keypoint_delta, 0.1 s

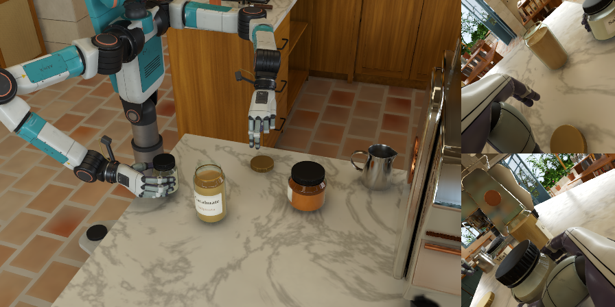R -211 841 1101, 90 17 40, 40 0 -92, 63, tips 14 7 123, 21 86 122, 4 85 123, -13 86 120, -28 88 105. L 51 800 1216, 2 100 -8, 21 7 97, 87, tips 15 4 122, 24 -98 121, 6 -99 123, -8 -31 78, -18 -32 70. Camera 909, -2 58 82, 100 4 0

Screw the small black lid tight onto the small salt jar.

R495511493513497478496497503t503533492i500479499m500489498r500496500l500500500 L513530492488495511499507518t500500500i500500500m499500500r500500500l500500500
